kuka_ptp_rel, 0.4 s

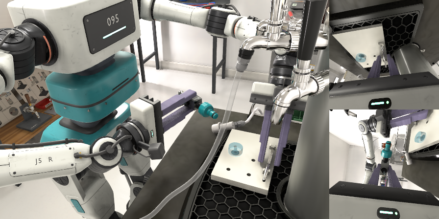R joints 64 72 -93 125 19 24 -45, 391 -51 1053, 26 96 -1, 0 -1 -100, 26. L joints 80 7 -75 52 97 -72 -47, 595 -69 956, 3 -53 -85, 100 5 0, 23. Torso joints 378. Base. Camera 652 -597 1417, -44 72 -54, 87 48 -7

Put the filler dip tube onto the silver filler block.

R: GRIP(0.0)
L: PTP_REL {A1 -0.09, A2 -0.15, A3 -0.03, A4 -0.08, A5 -0.07, A6 0.09, A7 0.03}
L: GRIP(0.1)
